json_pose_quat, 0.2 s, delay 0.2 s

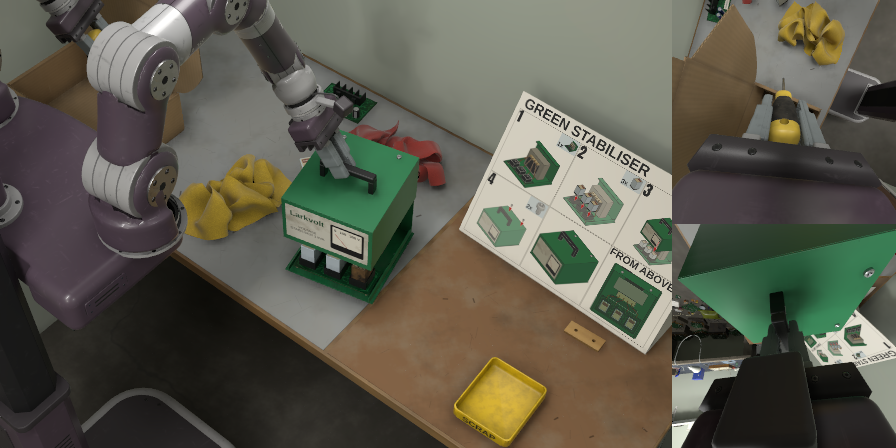R 445 -252 1067, 11 -48 -87, 98 22 0, 16. L 377 255 1100, 29 -41 -87, -95 -23 -21, 33. Base. Camera -496 -1006 2313, 51 41 -76, 63 -78 0
{"right": {"position": [0.445, -0.252, 1.067], "rotation": [0.202, 0.605, 0.753, -0.160], "gripper": 0.016}, "left": {"position": [0.377, 0.255, 1.100], "rotation": [0.068, 0.741, -0.619, 0.251], "gripper": 0.033}, "base": [0.000, 0.000, 0.000]}

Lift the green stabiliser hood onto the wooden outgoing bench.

{"right": {"position": [0.446, -0.299, 1.140], "rotation": [0.206, 0.605, 0.753, -0.160], "gripper": 0.000}, "left": {"position": [0.377, 0.256, 1.100], "gripper": 0.000}}
